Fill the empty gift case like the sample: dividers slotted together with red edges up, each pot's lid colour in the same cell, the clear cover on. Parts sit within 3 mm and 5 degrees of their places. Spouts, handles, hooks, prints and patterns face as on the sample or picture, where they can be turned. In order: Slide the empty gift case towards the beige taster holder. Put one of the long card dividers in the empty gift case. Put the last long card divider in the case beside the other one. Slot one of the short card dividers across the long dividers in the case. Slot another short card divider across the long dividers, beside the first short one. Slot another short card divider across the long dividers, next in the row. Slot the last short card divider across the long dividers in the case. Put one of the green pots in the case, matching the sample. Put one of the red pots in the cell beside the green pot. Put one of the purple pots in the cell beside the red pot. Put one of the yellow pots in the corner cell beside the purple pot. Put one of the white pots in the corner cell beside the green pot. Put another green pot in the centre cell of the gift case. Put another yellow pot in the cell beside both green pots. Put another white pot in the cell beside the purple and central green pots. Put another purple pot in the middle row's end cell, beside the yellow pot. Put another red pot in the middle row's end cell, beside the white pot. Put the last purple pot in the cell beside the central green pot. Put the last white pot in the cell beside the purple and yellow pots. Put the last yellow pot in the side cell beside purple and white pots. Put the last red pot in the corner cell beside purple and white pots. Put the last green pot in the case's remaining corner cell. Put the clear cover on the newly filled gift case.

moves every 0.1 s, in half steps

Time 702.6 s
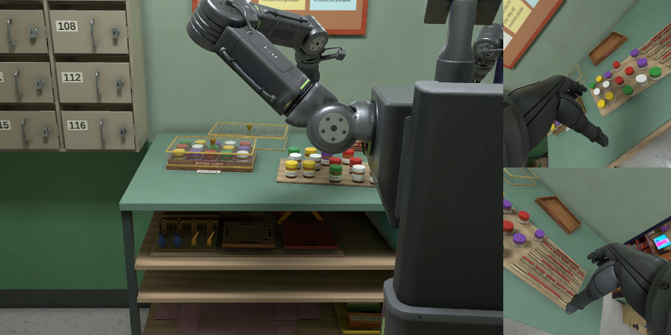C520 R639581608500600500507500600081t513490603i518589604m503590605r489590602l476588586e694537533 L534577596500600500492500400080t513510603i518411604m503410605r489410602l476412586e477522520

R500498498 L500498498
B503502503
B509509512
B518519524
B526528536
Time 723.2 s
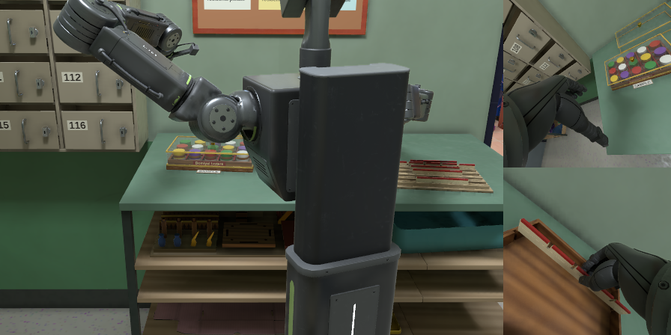C520 R591633717503600508517491598000t512534604i520546605m505546604r491536547l482535543e609584619 L436577603500600500535500406080t513510603i518411604m503410605r489410602l476412586e416522511

R500510500500506502500
R500510502500502502500
R500510502
R502512500500500502500
R502514498500502502500
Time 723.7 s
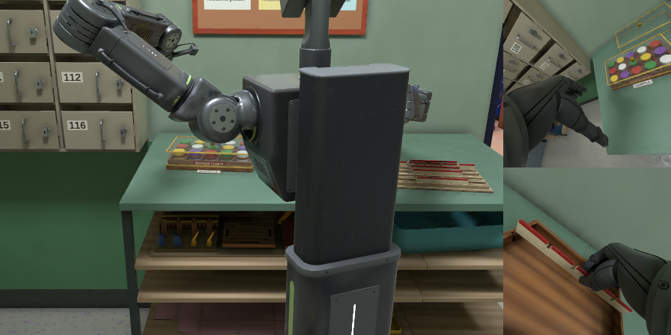C520 R591634717502600509519491598000t512534604i520546605m505546604r491536547l482535543e609585619 L436577603500600500535500406080t513510603i518411604m503410605r489410602l476412586e416522511

R503514496500502502500
hold
hold
hold
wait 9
R502496498
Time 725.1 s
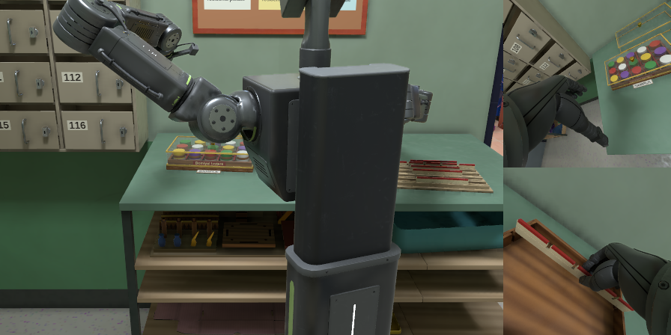C520 R591634717501600509520491598000t512534604i520546605m505546604r491536547l482535543e609585619 L436577603500600500535500406080t513510603i518411604m503410605r489410602l476412586e416522511

R503486496
R501480496
R501478496
R499484496
hold
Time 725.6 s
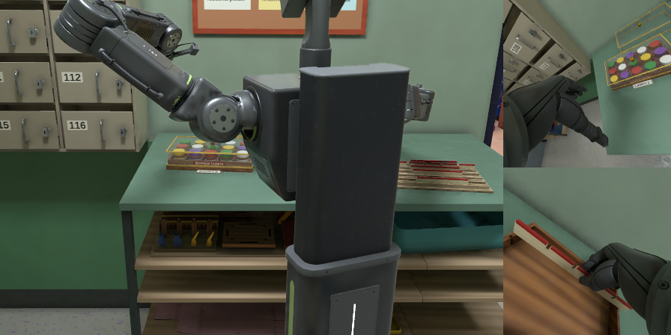C520 R591631717501600508520492598000t512534604i520546605m505547604r491536547l482535543e610584619 L436577603500600500535500406080t513510603i518411604m503410605r489410602l476412586e417522511

Ri499493497m500496499
hold
hold
hold
hold
hold
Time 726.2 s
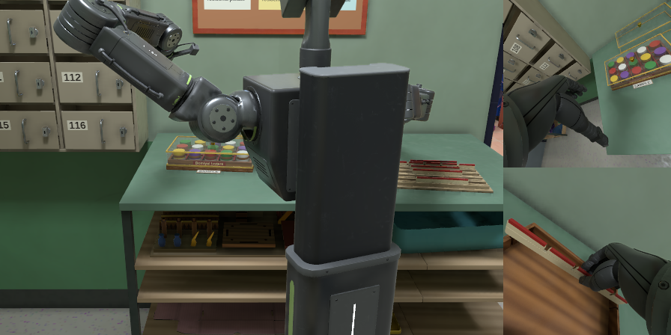C520 R591631717501600508520492598000t512534604i520545605m506547605r491536547l482535543e610584619 L436577603500600500535500406080t513510603i518411604m503410605r489410602l476412586e416522511

R501496496
hold
hold
hold
R498500498500504498500
R496502497499510494500
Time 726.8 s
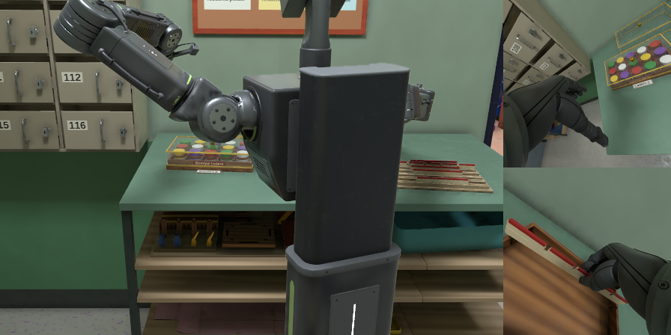C520 R591631717502600508521492597000t512534604i520545605m506547605r491536547l482535543e610584619 L436577603500600500535500406080t513510603i518411604m503410605r489410602l476412586e416522511

R494504497501520486500
R492506497502526480500m499494498
R494506499501520484500
R496506497500510490500
R498506498501498496500
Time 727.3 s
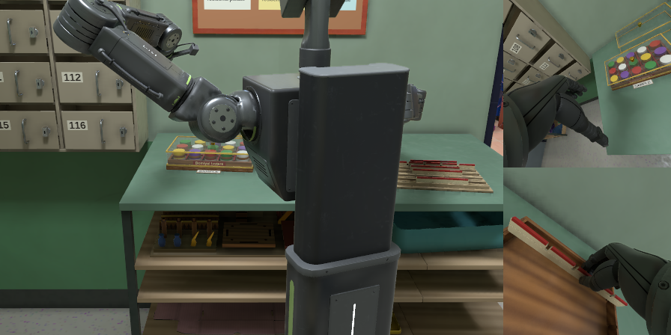C520 R591633717513599507532489594000t512534604i520545605m505547606r491536547l482535543e605584621 L436577603500600500535500406080t513510603i518411604m503410605r489410602l476412586e416522511

R501504496500492498500
R501502496500488500500
R500500498500486500500
R500500498500484500500e509494496
R500500498500486502500
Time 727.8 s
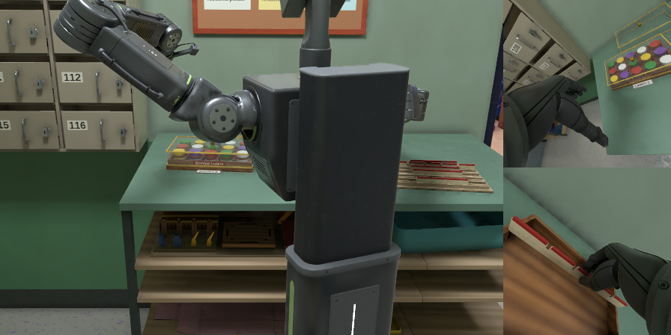C520 R591634717513599509523489597000t512534604i520545605m505546606r491536547l482535543e607585620 L436577603500600500535500406080t513510603i518411604m503410605r489410602l476412586e416522511

R500502498502496502500
R498506498501506504500
R498506498501510504500
R498504500500510502500
R500502502500504502500t503510497m500495497
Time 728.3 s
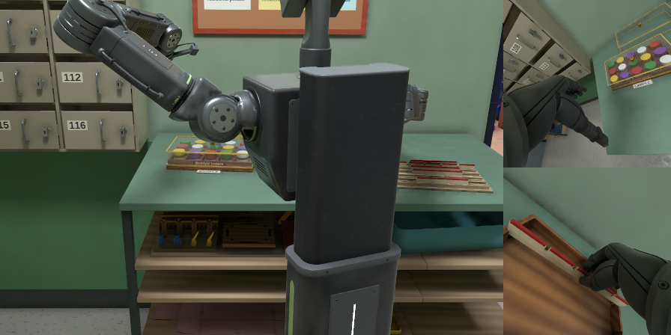C520 R590635717511599508526489596000t512534604i520545605m505546606r491536547l482535543e607585620 L436577603500600500535500406080t513510603i518411604m503410605r489410602l476412586e416522511

R502502502
R502502498502500502500
R503504496502502502500
hold
R501500496
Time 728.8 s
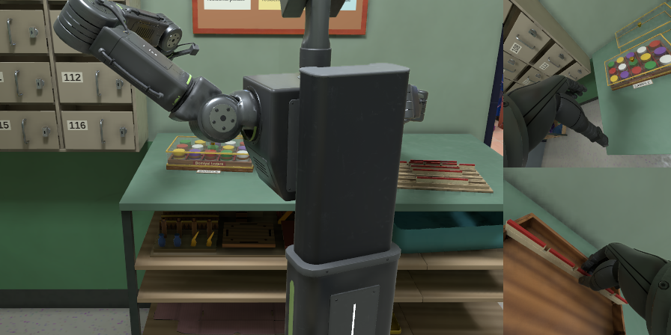C520 R591636717509599509527489596000t512533604i520544605m505546605r491536547l482535543e606585620 L436577603500600500535500406080t513510603i518411604m503410605r489410602l476412586e416522511

hold
hold
hold
R500508498t503511496i498495498m499494497
R501518496500500502500
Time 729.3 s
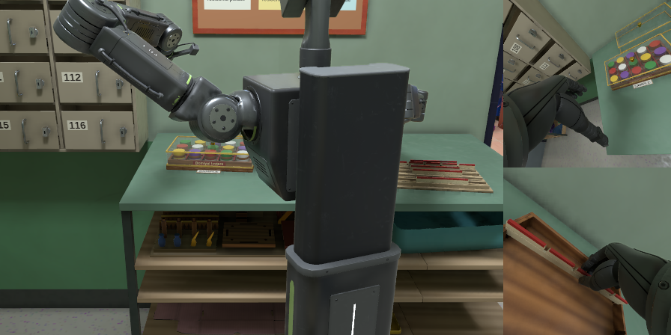C520 R591637717509599509527489596000t512533604i520545605m505546605r491536547l482535543e607585620 L436577603500600500535500406080t513510603i518411604m503410605r489410602l476412586e416522511

R501522496
R501518496t502508497i499496498m500495497
R498512498t501502499i500498499m500498499
R498506498t500499500i501500500m501500500
Rt500498500i500501500m500501500
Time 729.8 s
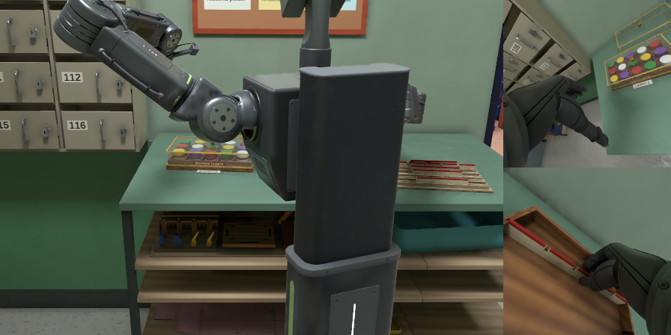C520 R591640717509599509527489596002t512532604i520546605m505548605r491536547l482535543e606587620 L436577603500600500535500406080t513510603i518411604m503410605r489410602l476412586e416522511

Rt500498500i500502500m500502500
Rt500497500i500503500m500503500
Rt501495500i500505500m500505500r500499501l500500501
Rm500503500r500498503l500499503
Rr500499505
Rr500499503l501499504
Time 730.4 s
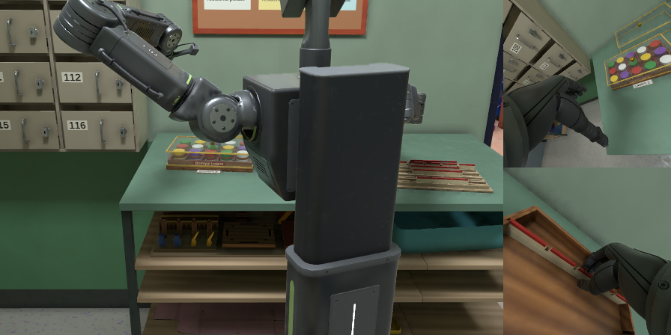C520 R591640717509599508527489596012t512527604i520551605m505552605r491534550l481534545e606587620 L436577603500600500535500406080t513510603i518411604m503410605r489410602l476412586e416522511

Rr500500502l500500503
Ri500501500r500500502
hold
Rr500500502l500500501
Rr500500502
Rl501500501
R500496498r500500502
R500486498
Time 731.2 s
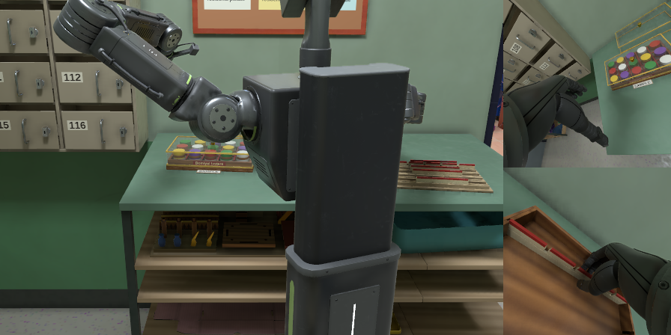C520 R591640717509599508527489596013t512527604i520552605m505552605r491534555l482534549e606587620 L436577603500600500535500406080t513510603i518411604m503410605r489410602l476412586e416522511

R501472494l500499500
R509456481
R520448467500498500500t500502500i500499500m500498500l500499501
R537454444500496502500i499500500m500499499
R550466426497494504500t501507498i500498499m500497498r500500498l501500499
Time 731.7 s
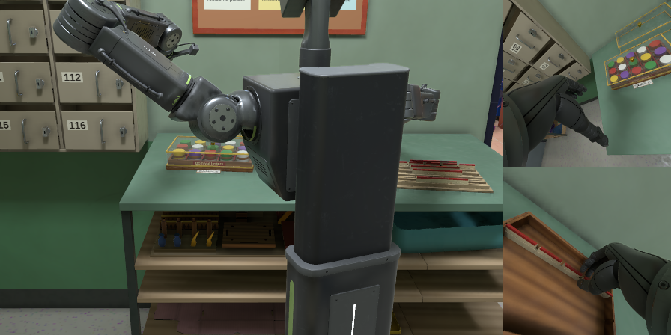C520 R595631711508599509526489596010t513528604i519552605m505551605r491534556l482533550e614584616 L436577603500600500535500406080t513510603i518411604m503410605r489410602l476412586e416522511

R564482404495494503500t501500500i500501500m501500500r501500500l501500500
R575492388495492505500t500503499i500499500m500498500r500500499
R579498376495492505500t500506499i500498500m500497500r500500498l500500498
R582498371495490505500t500509497i499496499m499495498l500500498
R582498371493490505500t500497501i500500501m500501501r500500501l500500501
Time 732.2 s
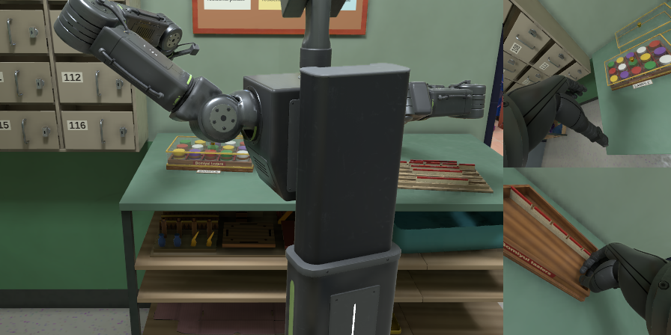C520 R611630687505600507520492598000t513536602i519549604m505547603r492534553l482533548e637577597 L436577603500600500535500406080t513510603i518411604m503410605r489410602l476412586e416522511

R584498371493492505500i501501501l500500502
R582498371493492505500i501501501
R582500371493492505500e543434384
R580500374493492505500e531436386
R576500382493492507500e519444394
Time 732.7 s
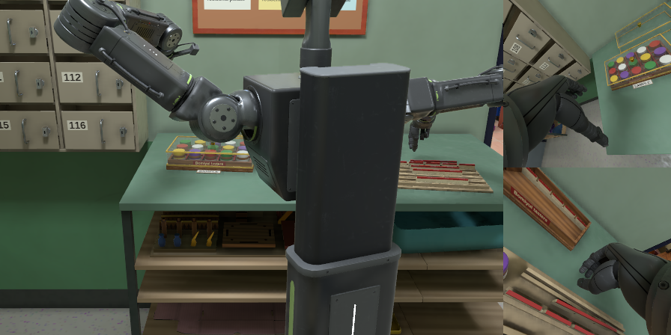C520 R629630660502600503515497599008t513529604i520550605m505550605r492534555l482533550e649563572 L436577603500600500535500406080t513510603i518411604m503410605r489410602l476412586e416522511

R565502398493492505500e510452410
R554506416
R534506445
R520506467
R509504485
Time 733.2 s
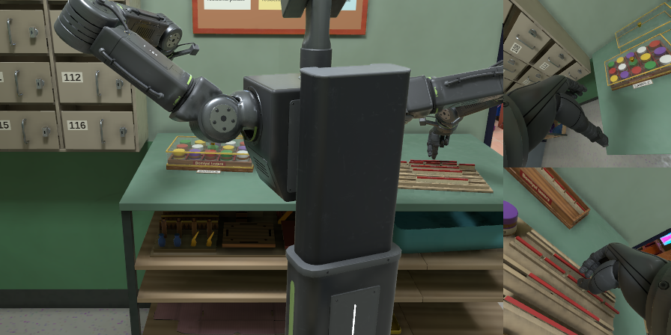C520 R638631647500600501512499599008t513529604i520550605m505550605r492534555l482533550e651555557 L436577603500600500535500406080t513510603i518411604m503410605r489410602l476412586e417522511

hold
hold
hold
R501506494517500497500
R500516490531498495500
R498528489531498495500
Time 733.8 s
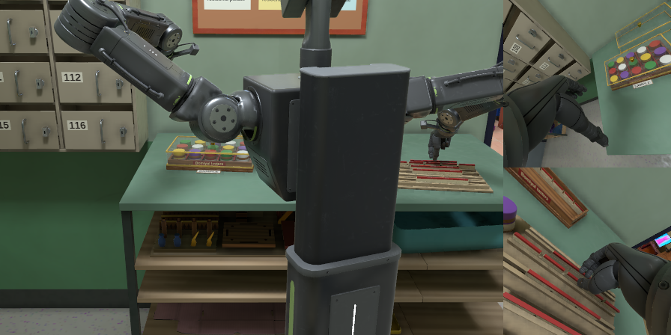C520 R639633646501600508512492599008t513529604i520550605m505550605r492534555l482533550e651556555 L436577603500600500535500406080t513510603i518411604m503410605r489410602l476412586e416522511

R496534491
R497530495
R498520498t500502500i500497500m500497500
Rt500504500i500495500m500495500
R500506498t500504500i500495500
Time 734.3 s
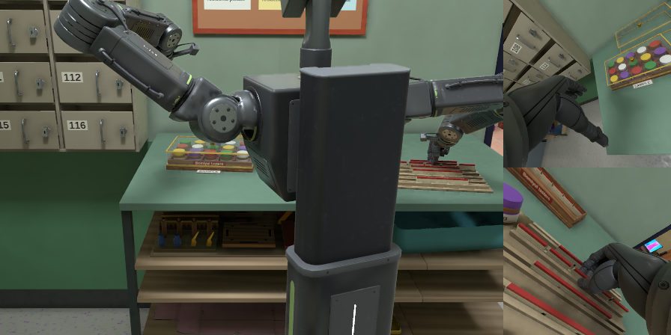C520 R638638645502599517511483598005t513530604i520548605m505547605r492534555l482533550e652561552 L436577603500600500535500406080t513510603i518411604m503410605r489410602l476412586e416522511

Rt500504500i500495500m500496500
Rt500504500i500499500m500501500
Rt500503499i499497499m500498499
Rt500508497i498496498m500496498r500500498l500500498
Rt501511495i498493497m500494497l501500498
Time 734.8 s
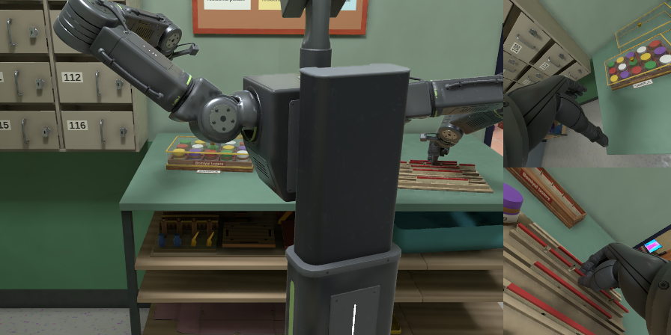C520 R638638646502599517511483598001t513533604i520546606m505546605r492534555l482533550e652561553 L436577603500600500535500406080t513510603i518411604m503410605r489410602l476412586e416522511

Rm500495498r500500497
Rt501511496m500495498l501501498
R500504498r500500498
R500492498r500500498l500500498
R498476498
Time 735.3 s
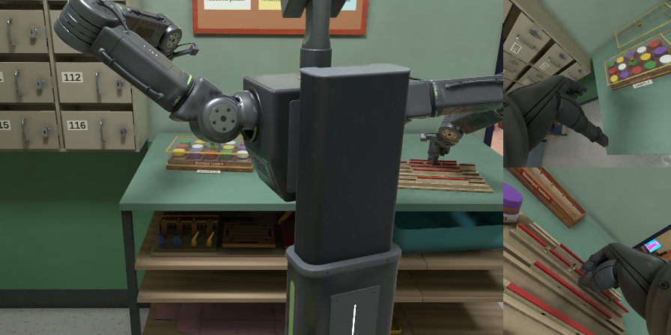C520 R638637646502599516511484598000t513533604i520545605m506545605r492534551l482533546e652561553 L436577603500600500535500406080t513510603i518411604m503410605r489410602l476412586e417522511

R498450500r500500498l500500498
R493432503
R483434517r500500498l500500498
R467444537
R446464565498500502500
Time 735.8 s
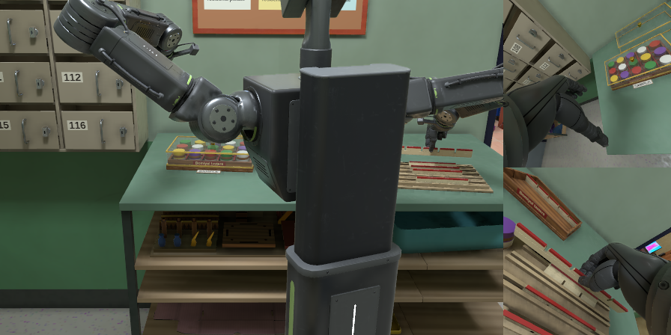C520 R635625650502599516511484598000t513533604i520545605m506545605r492534549l482533544e651555553 L436577603500600500535500406080t513510603i518411604m503410605r489410602l476412586e417522511

R429478587496502501500r500501498l500501499
R414490604494502501500
R404494615494502501500
R399496620496502501500
R399496622496502501500
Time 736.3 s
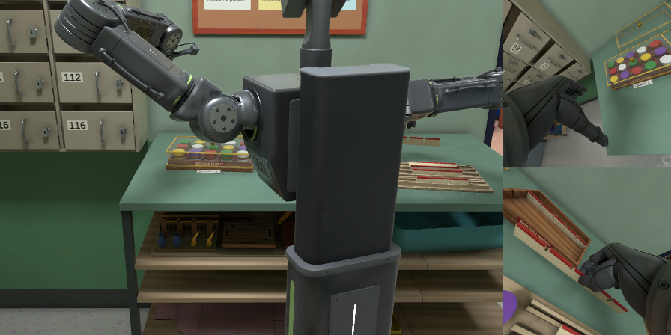C520 R616624673501599511512489599000t513533604i520545605m506545605r492535547l482534543e648566577 L436577603500600500535500406080t513510603i518411604m503410605r489410602l476412586e417522511

R399496620496504499500r499501499l500501500
R399498620496504499500e419554636
R402502614496502501500
R409506608496502499500
R425522586
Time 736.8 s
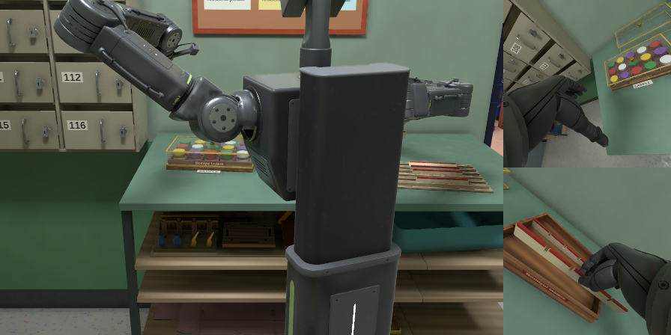C520 R595625698500600505514495599000t513533604i520545605m506545605r491536547l482535543e631577604 L436577603500600500535500406080t513510603i518411604m503410605r489410602l476412586e416522511

R446536563
R469536537
R487526516
R497514504
R502506498502500500500
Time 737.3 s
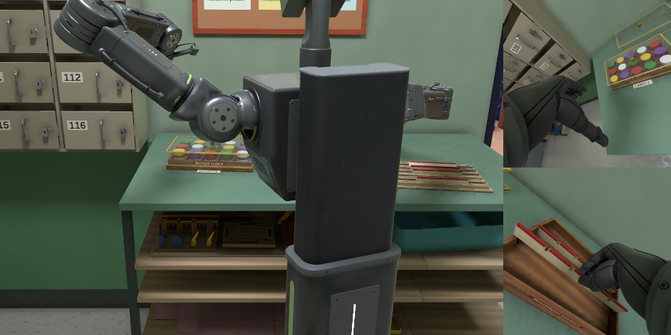C520 R589631705501600506515494599000t513533604i520545605m506545605r491536547l482535543e621582612 L436577603500600500535500406080t513510603i518411604m503410605r489410602l476412586e416522511

R502500498
hold
hold
hold
R501496496505508493500
R499492496508514487500
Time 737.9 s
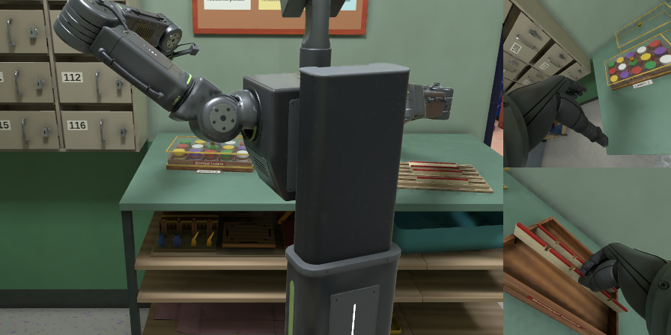C520 R589631705503600507517492598000t513533604i520545605m506545605r491536547l482535543e621582612 L436577603500600500535500406080t513510603i518411604m503410605r489410602l476412586e416522511

R497496495508514487500
R496500497
R498502498503498496500
R500502498500492500500
R500500498500488500500
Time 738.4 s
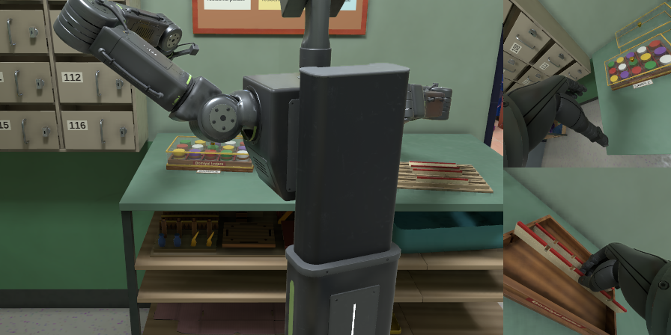C520 R589631705508599510518489598000t513533604i520545605m506545605r491536547l482535543e621582612 L436577603500600500535500406080t513510603i518411604m503410605r489410602l476412586e416522511

R500500498500488500500
R500500498500488500500
R500500498500488500500
R500504498502496502500
R500506498501506504500
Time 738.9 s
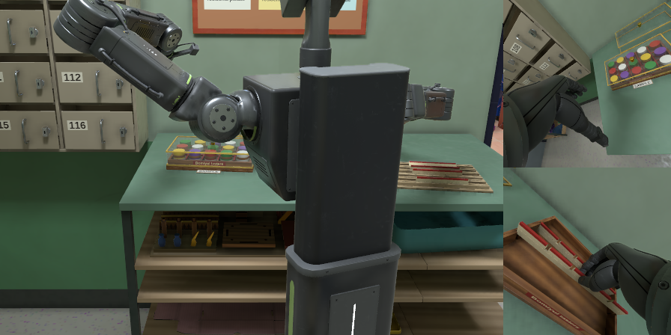C520 R589632705506599511512489599000t513533604i520545605m506545605r491536547l482535543e622582611 L436577603500600500535500406080t513510603i518411604m503410605r489410602l476412586e416522511

R498506498501508504500
R498504500
R500504500t502511496i499495498m499495498r500501500
R502502502500500502500
R502502498
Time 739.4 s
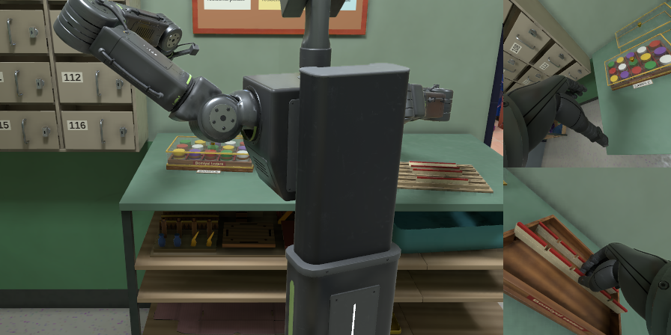C520 R589633705505599511515489598000t513533604i520545605m505545605r491536547l482535543e621583612 L436577603500600500535500406080t513510603i518411604m503410605r489410602l476412586e416522511

R503502496502502502500
R501502494502502502500
R501500496
hold
hold
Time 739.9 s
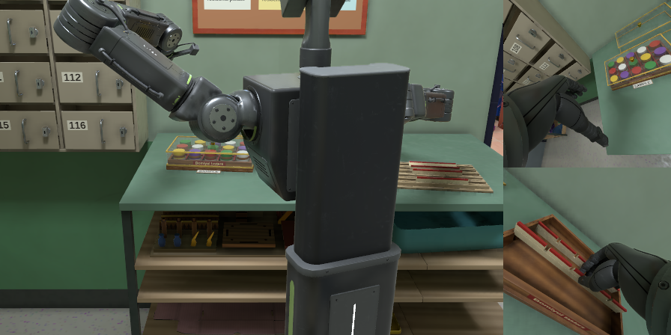C520 R589634705503599511516488598000t513533604i520545605m505545605r491536547l482535543e622583611 L436577603500600500535500406080t513510603i518411604m503410605r489410602l476412586e416522511

R500510498
R500520498
R498524498
R498520498t501509497i499496499m500496498
R498514498t500503499i500499499m500499499
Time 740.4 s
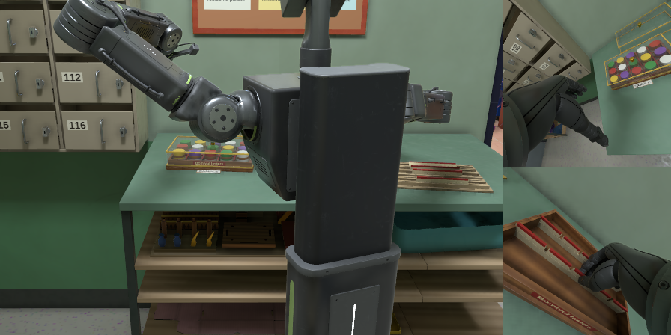C520 R589638705503599511516489598000t513533604i520545606m505546605r491536547l482535543e621584611 L436577603500600500535500406080t513510603i518411604m503410605r489410602l476412586e416522511

R500506498t500499500i500501500m500501500
Rt500498500m500501500
Rt500498500i500502500m500502500
Rt500498500i500503500m500503500
Rt500496500i500505500m500505500r500499501l500499501
